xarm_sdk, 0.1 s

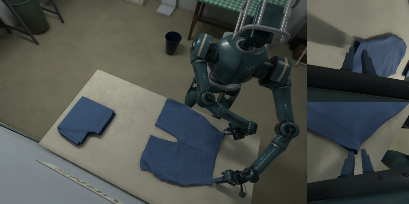R 325 147 833, -9 -27 -96, -76 -61 24, 17. L 651 150 816, 33 -53 -78, 10 -80 59, 18. Base. Camera 860 -225 1915, -45 -14 -88, -37 93 4
right.set_servo_cartesian([325.3, 146.8, 833.0, 165.7, -8.4, -49.0])
right.set_gripper_position(130)
left.set_servo_cartesian([651.4, 149.7, 816.4, 143.1, -12.0, 16.1])
left.set_gripper_position(142)
base.move(0.0, 0.0, 0.0)

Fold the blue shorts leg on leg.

right.set_servo_cartesian([325.3, 146.7, 846.0, 166.1, -8.2, -49.6])
right.set_gripper_position(161)
left.set_servo_cartesian([647.7, 155.4, 826.6, 144.3, -10.9, 17.4])
left.set_gripper_position(173)
base.move(0.1, -0.1, 0.0)
